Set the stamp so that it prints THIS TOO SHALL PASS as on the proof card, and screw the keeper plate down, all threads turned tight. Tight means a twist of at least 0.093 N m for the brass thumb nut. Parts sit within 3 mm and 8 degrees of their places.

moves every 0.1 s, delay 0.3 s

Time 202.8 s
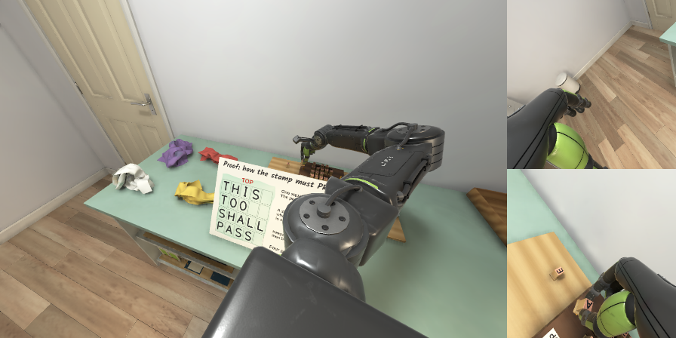C540 R564627419497600500500500600004t515533624i516559625m507544563r490542556l478541551e586550327 L357559235500600500586500449096t515512623i521394624m504394625r487393622l472396602e393552158 E440540

R529504506500515500500
R520510504500510500500
R511512502501506499500
R504511501
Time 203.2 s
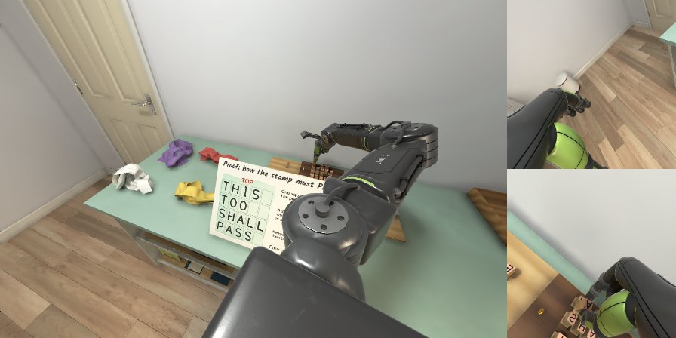C540 R580627423497600501528500596004t515533624i516559625m507545563r490542556l478541551e584550329 L357559234500600500586500449096t515512623i521394624m504394625r487393622l472396602e393552158 E440540

R501508499e498505502
hold
hold
hold
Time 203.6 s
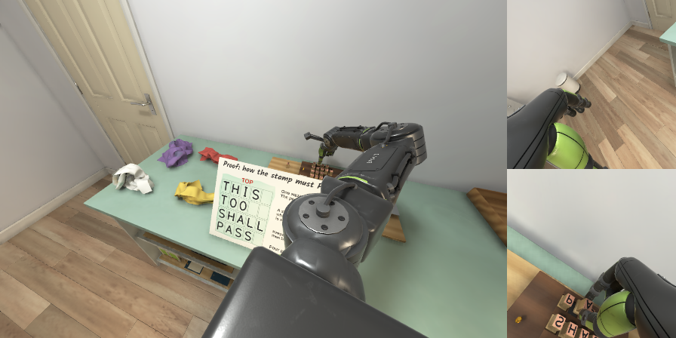C540 R586633424498600501538500592004t515533624i516559625m507545563r490542556l478541551e581552332 L357559234500600500586500449096t515512623i521394624m504394625r487393622l472396602e393552158 E440540

R500500499500501500500t502511497m500501499r500501500l500501500
R500501500500503500500
R500502500500503500500
R500504499
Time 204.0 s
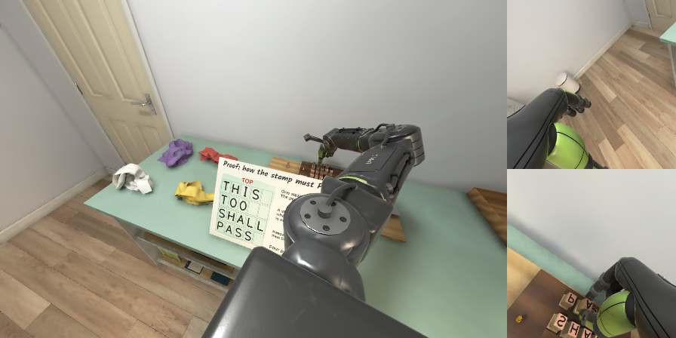C540 R586634425498600501538500592004t515533624i516559625m507545563r490542556l478541551e582553332 L357559234500600500586500449096t515512623i521394624m504394625r487393622l472396602e393552158 E440540

R500504499
R499503499
R500503499
R500503499
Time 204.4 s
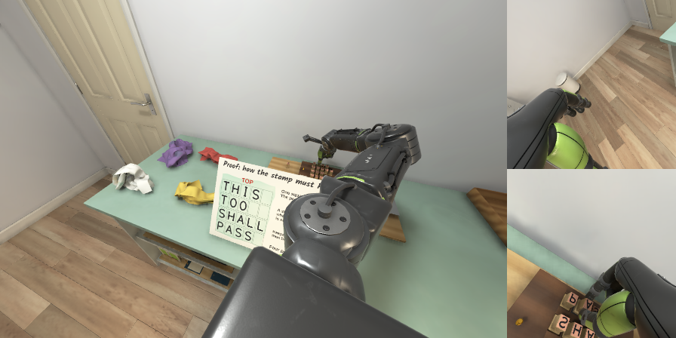C540 R586636425498600501541500591004t516533624i516559625m507546562r490543556l478542551e580553334 L357559234500600500586500449096t515512623i521394624m504394625r487393622l472396602e393552158 E440540

R500502499
hold
R500499498
hold
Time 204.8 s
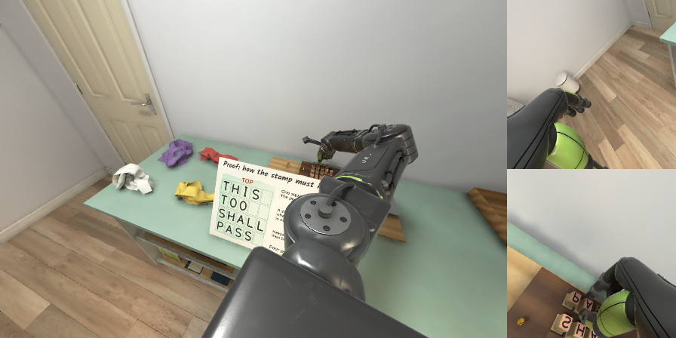C540 R586638425498600501541500591004t516533624i516559625m507546562r490543556l478542551e579554335 L357559234500600500586500449096t515512623i521394624m504394625r487393622l472396602e393552158 E440540

hold
R500499499t501507498i500493498
Rt500502499i500498499
Rt500499500i500501500
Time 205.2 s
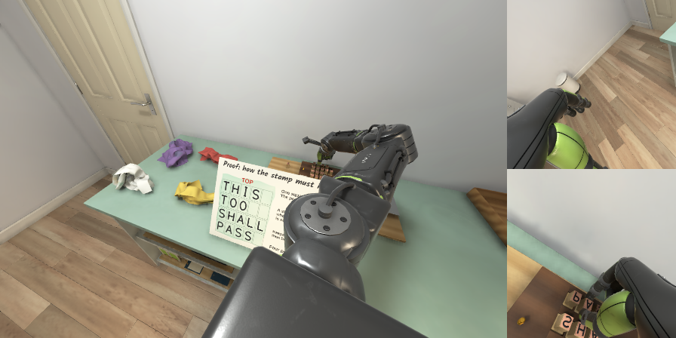C540 R586638425498600501541500591004t516533624i516559625m507546562r490543556l478542551e579554335 L357559234500600500586500449096t515512623i521394624m504394625r487393622l472396602e393552158 E440540

Rt500497500i500503500
Rt500497500i500503500
hold
Ri500502500m500500501
hold
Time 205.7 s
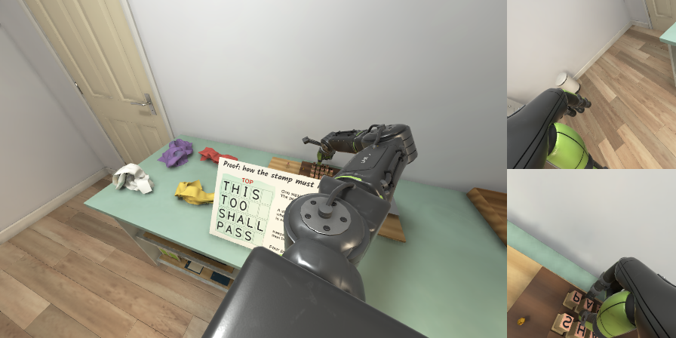C540 R586638425498600501541500591007t515532624i516561625m507546562r490543556l478542551e579554335 L357559234500600500586500449096t515512623i521394624m504394625r487393622l472396602e393552158 E440540

R500498499
R500498500r500500501l500500501
Rt500499500m500500502r500499502l501498503
Rm500497505r500498506l501497504
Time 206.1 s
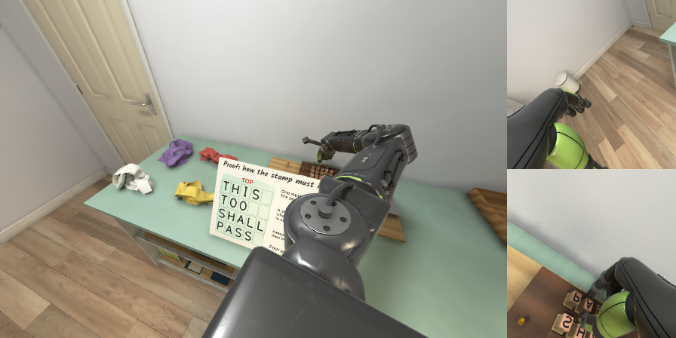C540 R586638425498600501541500591010t515530624i516564625m507546563r490543556l478542551e579554335 L357559234500600500586500449096t515512623i521394624m504394625r487393622l472396602e393552158 E440540

R500497499m500499504r500499504l501498505
R500490499r500500504
R501483497500501500500i499500500m500500502r500500502l500500503
R503477493500503500500m500500502r500500502
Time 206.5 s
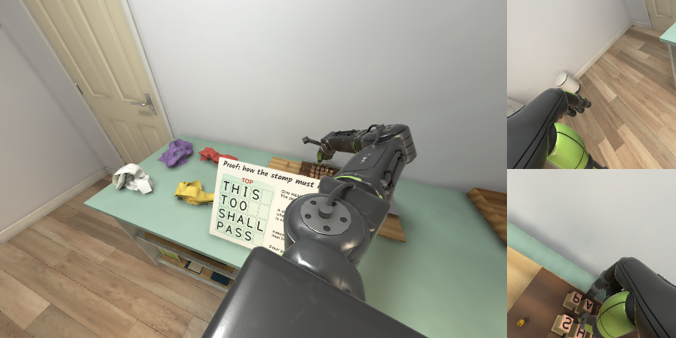C540 R586638425498600501541500591010t515529624i516565625m507545565r490541559l478540554e579554335 L357559234500600500586500449096t515512623i521394624m504394625r487393622l472396602e393552158 E440540

R505475488500505500500r500500502l500500502
R510482480500510500500m500500502r500500502
R514490473500514500500
R515495471500515500500m499500502r500499501
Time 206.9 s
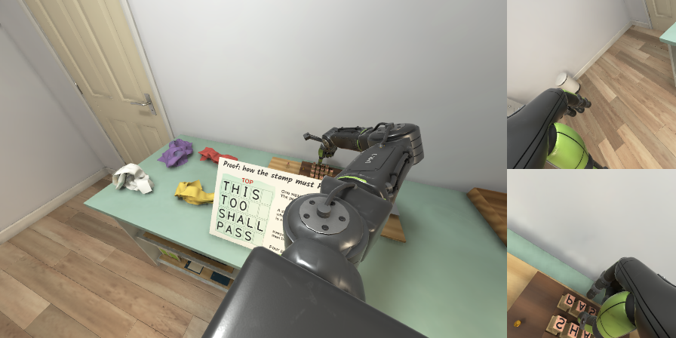C540 R586632424498600501543500590010t515529624i515565625m507544569r490541563l478539558e582552332 L357559234500600500586500449096t515512623i521394624m504394625r487393622l472396602e393552158 E440540

R514497473499514501500m499500502r500499501
R512499477499512501500m500500502
R510499481500510500500m500500502e507499489
R508499485500508500500m500500502
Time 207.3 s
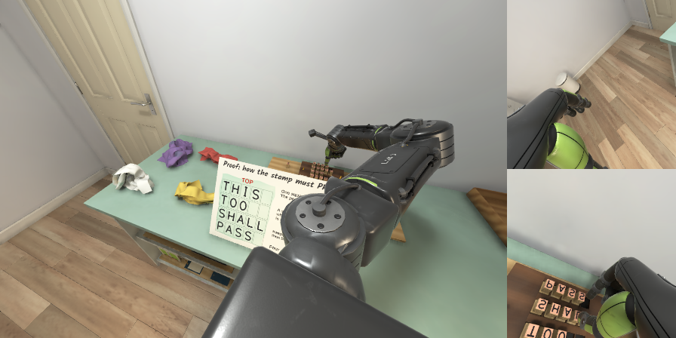C540 R591627414498600501559500581010t515529624i515565625m507544571r490541565l478539559e587547324 L357559234500600500586500449096t515512623i521394624m504394625r487393622l472396602e393552158 E440540

R505499490499505500500m500500502
R503499494
R500499498500501500500
hold
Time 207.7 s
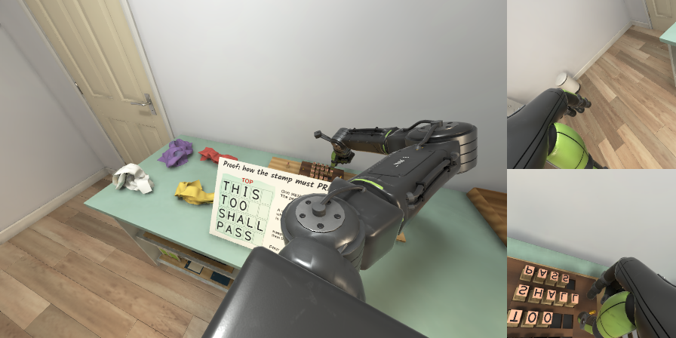C540 R596627406497600501571501570010t515529624i515565625m506543573r490540566l478539559e591545319 L357559234500600500586500449096t515512623i521394624m504394625r487393622l472396602e393552158 E440540

hold
hold
hold
Rt500497501i500505500m500501501
